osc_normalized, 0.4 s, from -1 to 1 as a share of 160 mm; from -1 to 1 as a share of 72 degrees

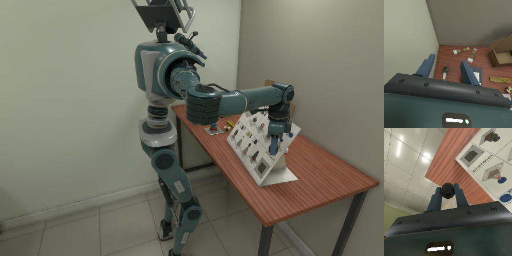R 307 -465 222, 1 -1 -100, 65 76 0, 30. L 393 491 391, 80 15 -58, 1 -97 -24, 62. Base. Camera -174 -1050 674, 26 85 -46, 95 -31 -3

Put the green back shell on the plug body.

[0.001, 0.588, -0.131, -0.003, 0.002, 0.167, 0.62, 0.182, 0.104, -0.507, 0.055, 0.226, -0.090, -0.13, 0.000, 0.000, 0.000]
